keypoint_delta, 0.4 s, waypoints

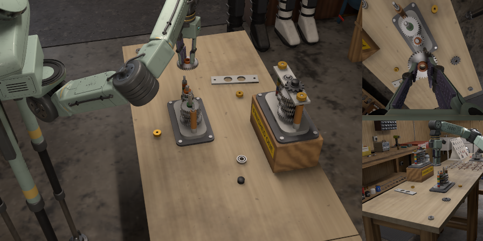R -14 836 1226, 1 100 0, -93 0 37, 22. Base. Camera 1054, -3 68 74, 100 4 0

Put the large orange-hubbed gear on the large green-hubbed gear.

R506514398489500504508499497 B500500500
